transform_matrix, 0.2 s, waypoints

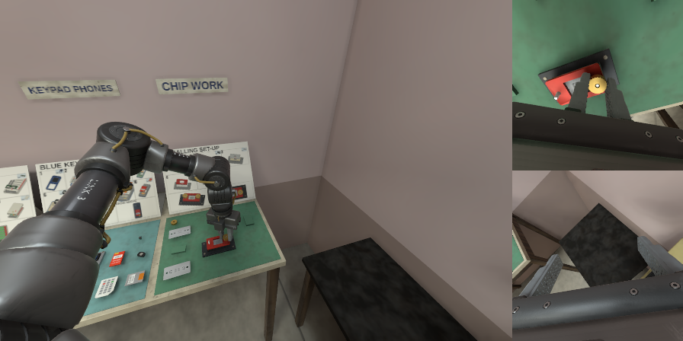R 479 -416 292, 71 25 -66, 19 -97 -16, 110. L 524 335 45, 1 0 -100, 14 -99 0, 24. Base. Camera 134 37 609, 79 35 -50, 41 -91 0
right matrix: 0.681 0.194 0.706 0.479 0.015 -0.968 0.251 -0.416 0.732 -0.161 -0.662 0.292; gripper: 0.110
left matrix: 0.990 0.142 0.011 0.524 0.142 -0.990 0.000 0.335 0.011 0.002 -1.000 0.045; gripper: 0.024
base: 0.000 0.000 0.000

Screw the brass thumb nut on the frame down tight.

right matrix: 0.681 0.194 0.706 0.478 0.015 -0.968 0.252 -0.417 0.732 -0.161 -0.662 0.292
left matrix: 0.927 -0.375 0.004 0.522 -0.375 -0.927 0.003 0.334 0.002 -0.004 -1.000 0.045; gripper: 0.018
